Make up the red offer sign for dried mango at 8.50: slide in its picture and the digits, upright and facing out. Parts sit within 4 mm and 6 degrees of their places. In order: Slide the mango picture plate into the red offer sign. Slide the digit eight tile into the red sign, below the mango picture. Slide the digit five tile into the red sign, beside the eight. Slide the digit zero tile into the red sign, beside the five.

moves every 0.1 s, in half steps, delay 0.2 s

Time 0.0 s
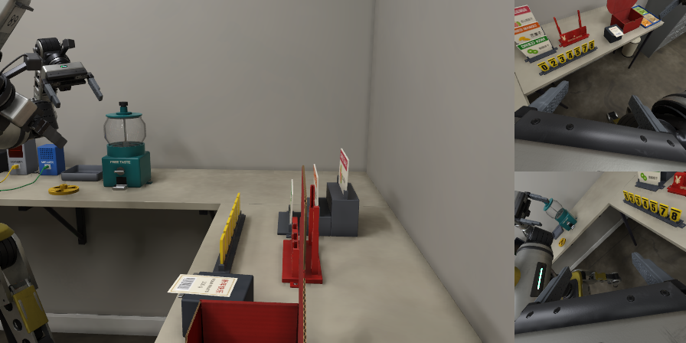C513 R394533487514557581585536461110e343552415 L378527585555566449426511433110e321548649

hold
B502500504
B506500513
B513500527
B519501540
B524501552
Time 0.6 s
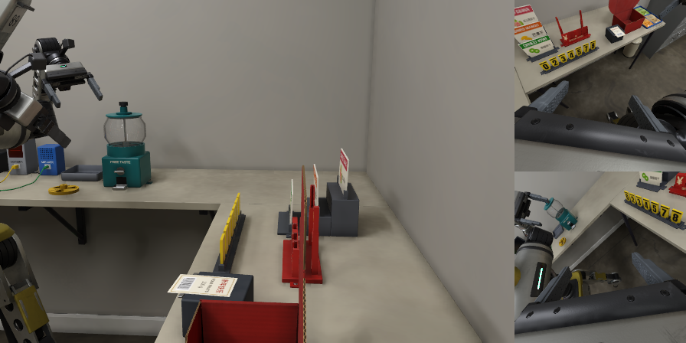C513 R397533488512557581586536463110e346552415 L378527586557566451428511432110e320548649

R502500503 L501500502 B529502562
R501500502 B532502569
B534502573
B535502575
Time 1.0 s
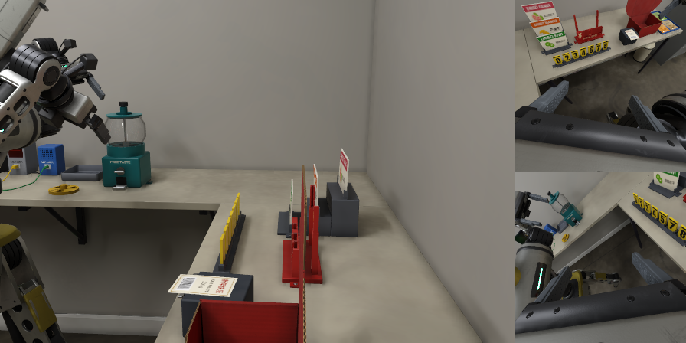C513 R414533499498557582591536477110e373552417 L379527592564566461440511421110e313548645

B535503575
R501500502 B534503573
B531502567
B527501559
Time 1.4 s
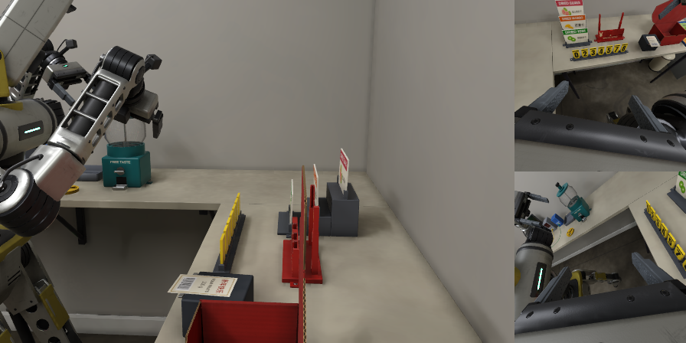C513 R434533517480557580593536498110e412552429 L379527601571566476459511409110e303548637

B522501548
B517501537
B511500524
R498500497 B505500510
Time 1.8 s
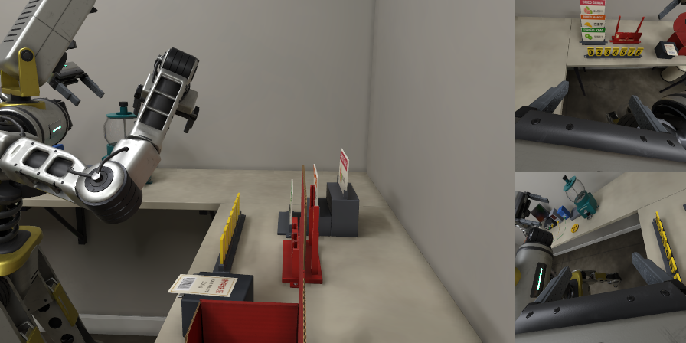C513 R446533534467557575592536513110e441552444 L378527607574566488475511404110e296548630

L499500498 B508500495
B520500479
B536499465
R509502500 L511502499 B549498454
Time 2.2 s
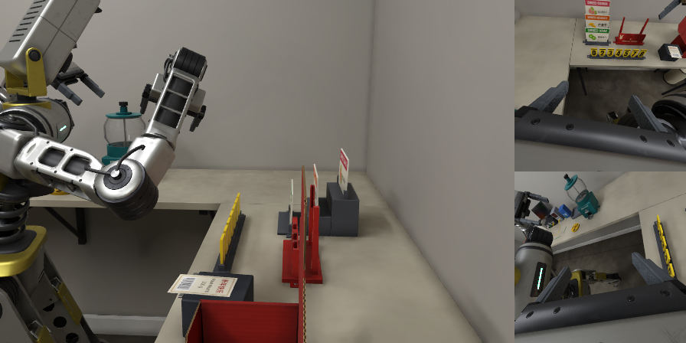C513 R449533535466557575592536515110e447552448 L380527608575566489476511403110e296548628

B556497447
L502500499 B557497446
B553498450
B544498458
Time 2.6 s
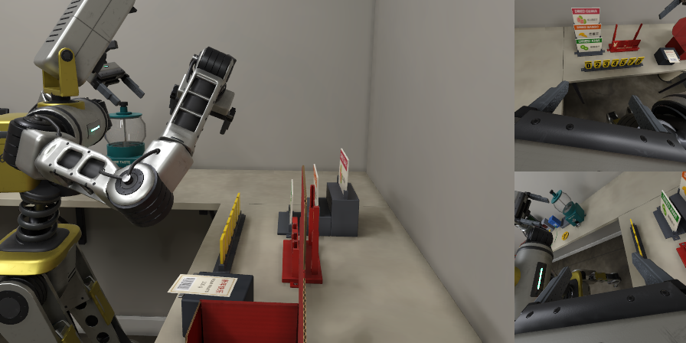C513 R470533525477557579593536502110e455552440 L412527607572566479463511408110e327547638

B530499471
B514499486
hold
R495498503
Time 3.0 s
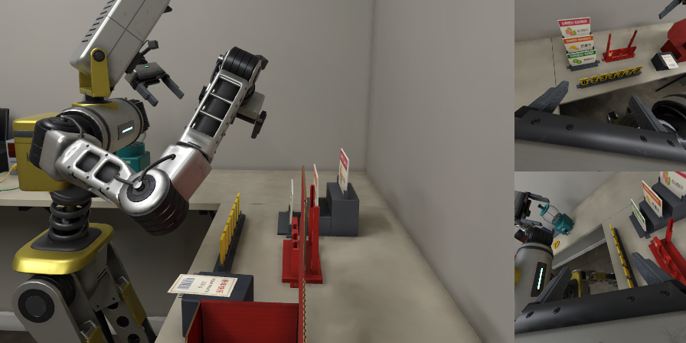C513 R486533515485557581593536492110e461552431 L438527603569566471453511412110e360547644

hold
hold
L500500500
hold
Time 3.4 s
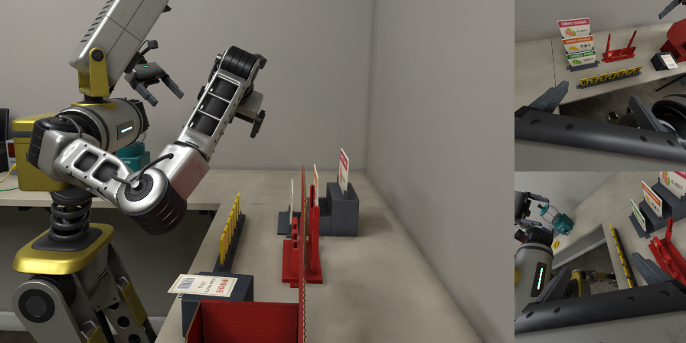C513 R485533515485557581593536492110e461552431 L437527603569566471453511412110e361547644

hold
hold
R500508500498506501460 L518502499501506502460e525492523
R501516502494514501460 L537502497502512503460e554480545
R502526503489522501460 L563502494505520504460e569460553
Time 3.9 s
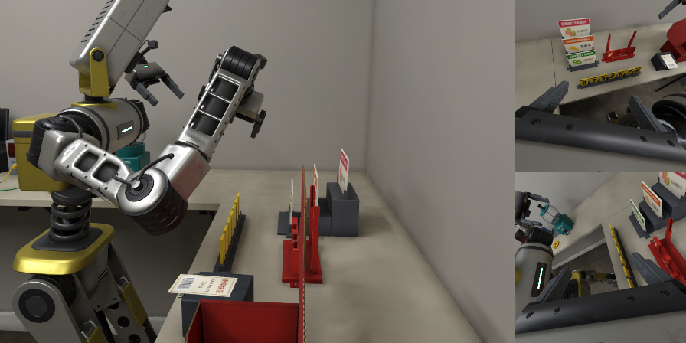C513 R485533515485557581593536491110e462552431 L437527603569566471453511412110e361548644

R502534503488528502479 L580502491506524506460e575446551
R501538502486534503500 L589504491507528508462
R501540502485534502500 L596504491508530507500
R501540502485534502500 L599508492508532507500
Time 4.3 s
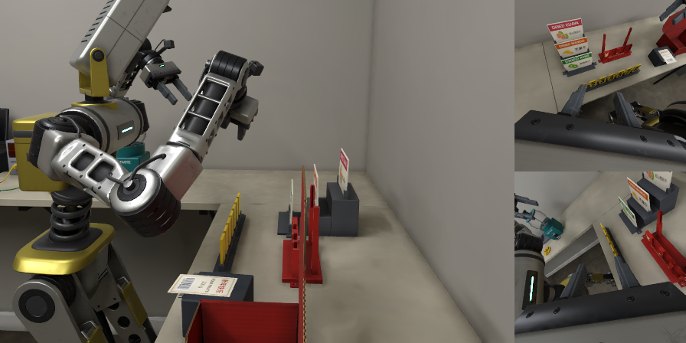C513 R485538516497562578590536475051e459552427 L449527601563569464441511420036e375540654

R500540500485534502500 L599512492508532507500
R500538500485534502500 L597516493508530507500
R500538500485534502500 L597518493508530507500
R500540500486536503500 L596524494507530508500
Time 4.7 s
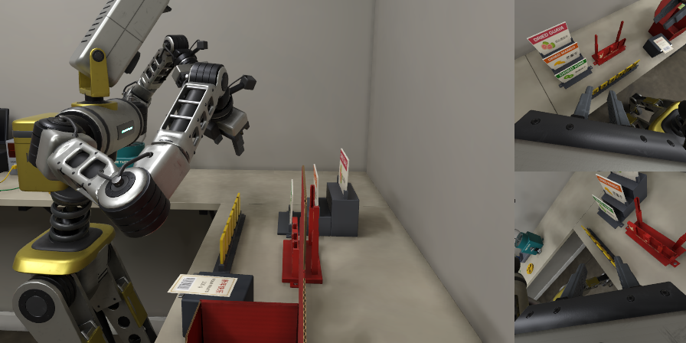C513 R486547516515571569580533449051e456550424 L469529599549575455424512436028e401532662

R499540498486536503500 L596530494507530508500e621530482
R499538498483534503500 L591536494508528507500
R499538498483534503500 L589540495507528505500
R497540499486534503500 L589544495507528505500
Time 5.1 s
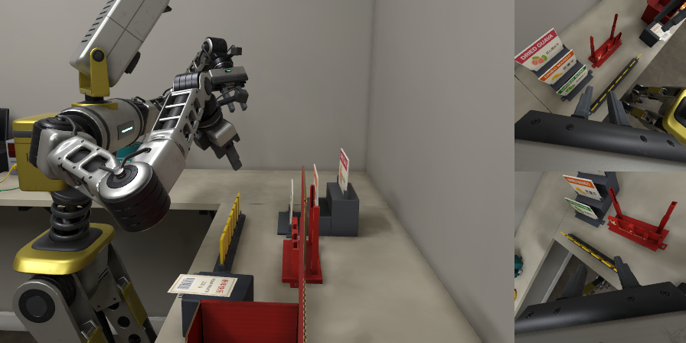C513 R486555516530578555563528427051e457548424 L490534598533580450411509456028e431538661

R497538499486534503500 L588548496508528507500
R496538498485534502500 L585550495508526507500
R496538498485536502500 L583552496507526505500
R496538498485536502500 L584552498507526505500
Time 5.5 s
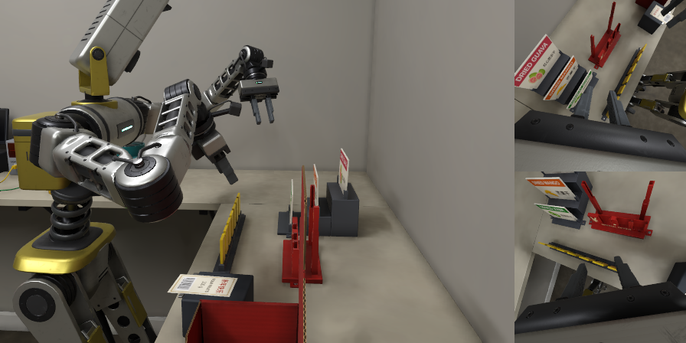C513 R485564516540584537541520411051e462546429 L509544596518584449403506476028e450543652

R496538498485534502500e532486544 L582554499506526506500e561486445
R495542499484534504500e528470541 L580558498505522504500e554482449
R495548499486534503500e525460539 L576560500505518501500e551486443
R493566500488528502500e521466532 L569562500505512501500
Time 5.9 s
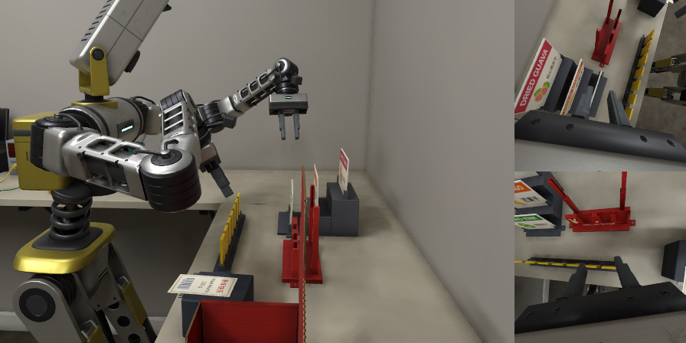C513 R484572515546587516517509402051e468545438 L526555595503587451400502496028e465544640

R493582500492520502500 L559560498503506501500
R496570500497510502500 L543548498
R496546500 L526530501
R498522501500500500500 L513514502
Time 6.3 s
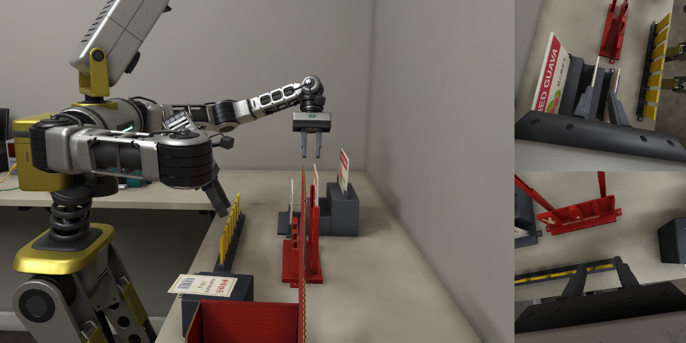C513 R483586515546589499496501400051e473540446 L541569594496588453400499506028e475542628

hold
R500500500
hold
hold
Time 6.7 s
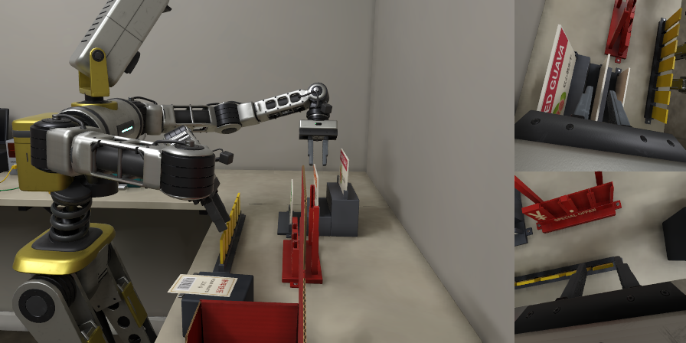C513 R483592515545589498495500400051e473544446 L544573594497588453400500506028e476543624

hold
R500514500 L499516503
R500530500 L499532503
R500536500 L499542503
R499536498e498510501 L500540500
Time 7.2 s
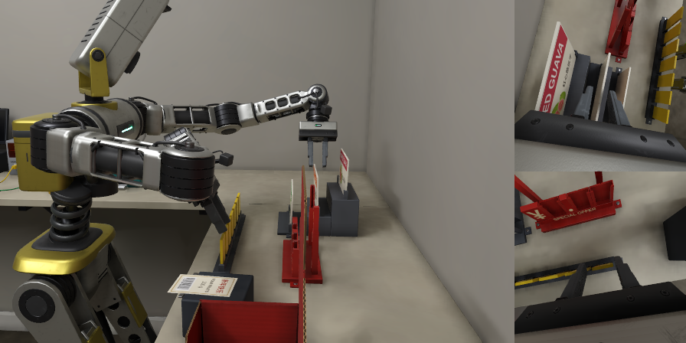C513 R483594515545589498495500400051e473545446 L544575594497588453400500506028e476543625

R499530498e498508501 L498534501
R500522500 L500526500
R500514500 L500514500
hold
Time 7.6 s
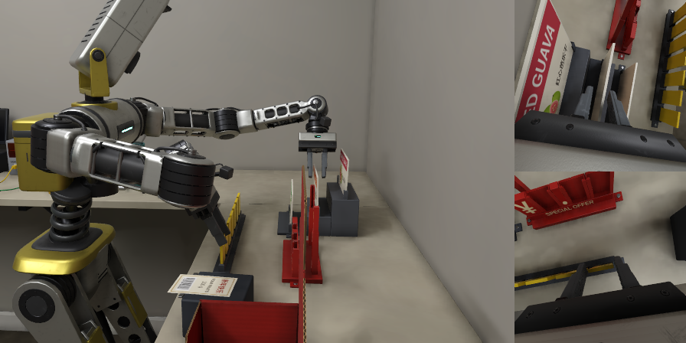C513 R483601515545589498495500400051e472548446 L544583595497588453400500506028e475547626

hold
R500498500500500500460 L500500500500500500472
R500498500500500500460
R500500500500500500460
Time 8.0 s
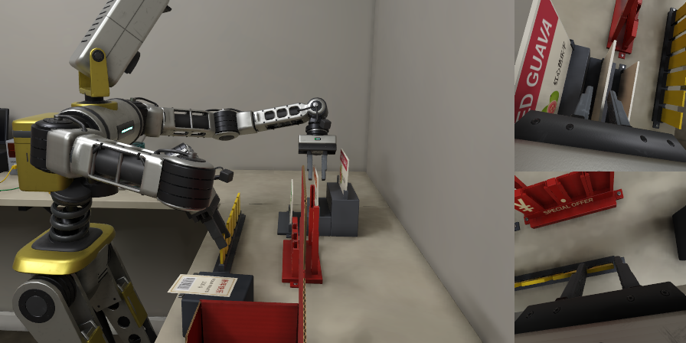C513 R483602515545589498495500400051e472549446 L544584595497588453400500506025e475548626

R500500500500500500490
R500500500500500500490
R500500500500500500490
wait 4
L500482500
L500464500
L500444500
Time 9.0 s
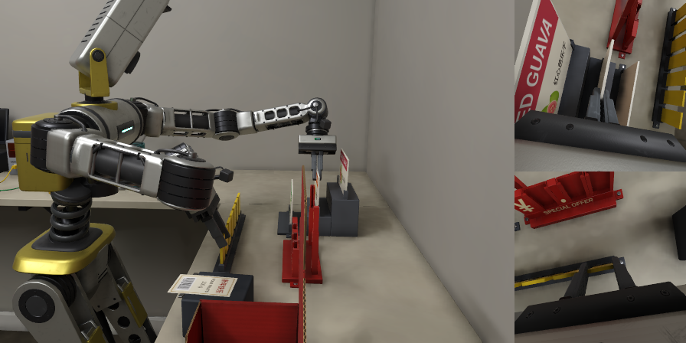C513 R483602515545589498495500400043e472549446 L544584595497588453400500506003e475548626

L501432497
L498416485
L496410468
L494414446
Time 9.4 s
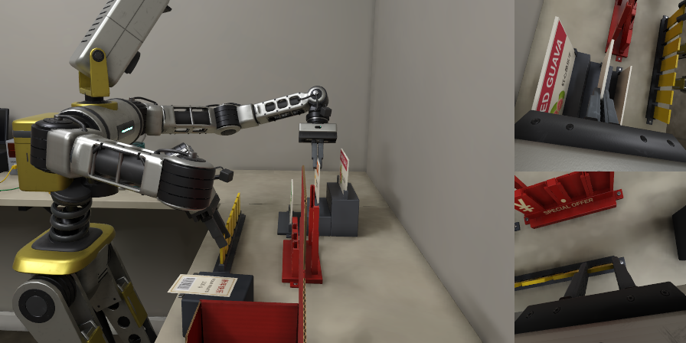C513 R483602515545589498495500400043e472549446 L544573594497588453400500506003e476543625

L494426430
L491444415
L489464405
L488484399
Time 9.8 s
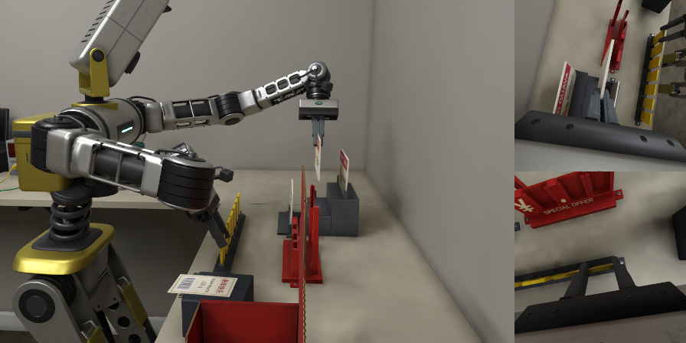C513 R483602515545589498495500400043e472549446 L543555584497588453400500506003e479534620

L486498395
L486506395
L486506395
L487506397
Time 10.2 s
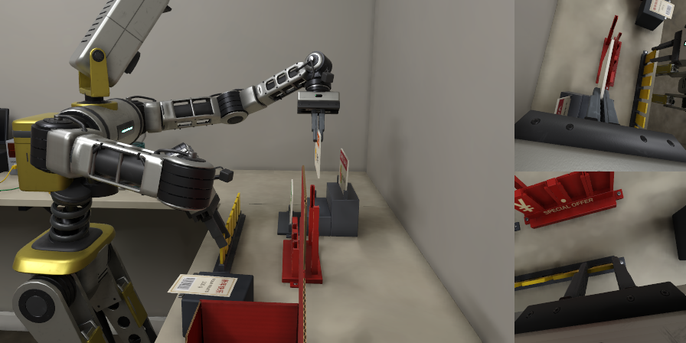C513 R483602515545589498495500400043e472549446 L540551563497588453400500506003e482534612

L487506397
L488504403
L490502414
L491502436
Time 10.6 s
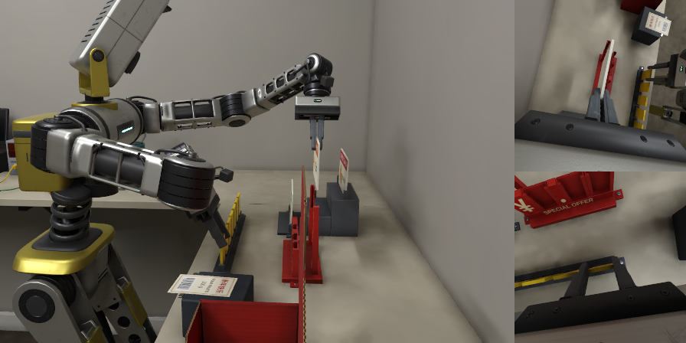C513 R483602515545589498495500400043e472549446 L537552540497588453400500506003e484534602

L494502457
L498502480
hold
hold
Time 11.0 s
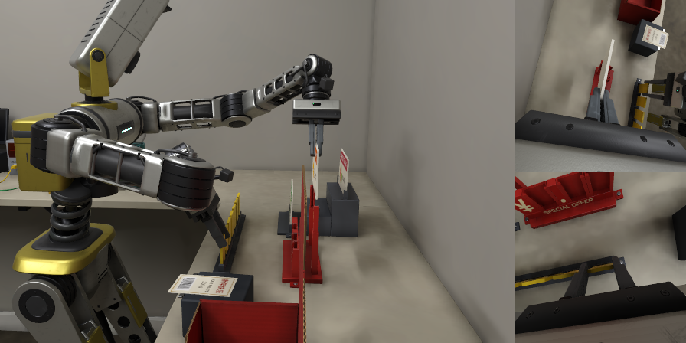C513 R483602515545589498495500400043e472549446 L535553526497588453400500506003e485533593

hold
hold
L498510501
L498520501
L500526500
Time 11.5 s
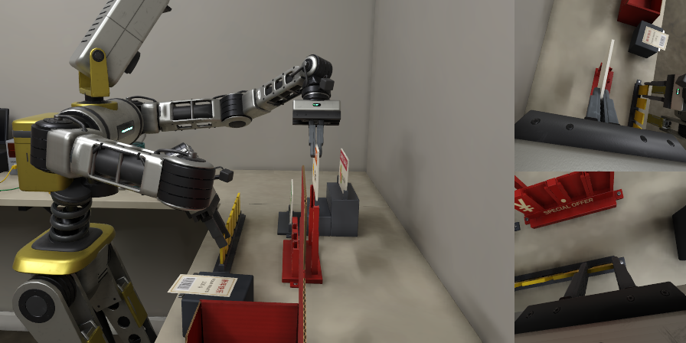C513 R483602515545589498495500400043e472549446 L535553525497588453400500506003e485533592

L500528500
L500536500
L501544502
L500548500
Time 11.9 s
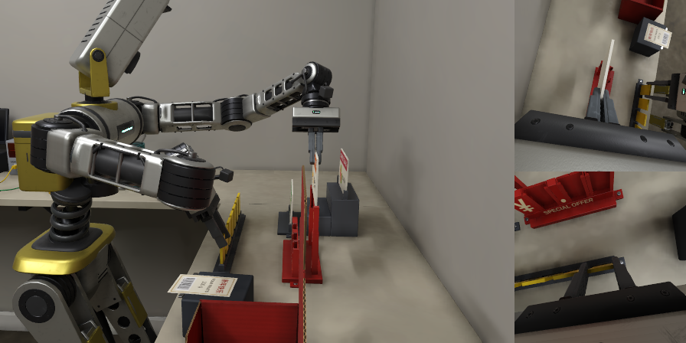C513 R483602515545589498495500400043e472549446 L535558525497588453400500506003e486537594

L500544500
L500534500
L500522500
L500512500
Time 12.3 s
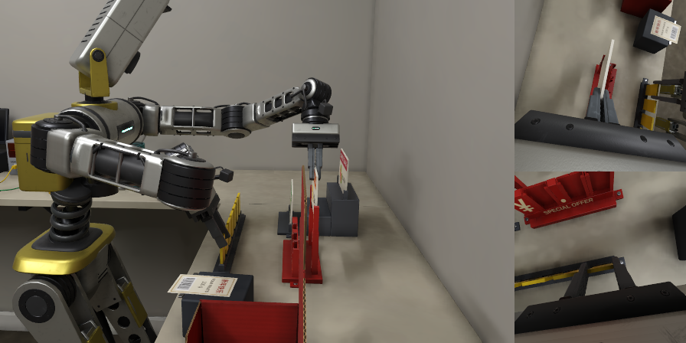C513 R483602515545589498495500400043e472549446 L535568525497588453400500506003e485542596

hold
hold
L500502500502500499519
hold
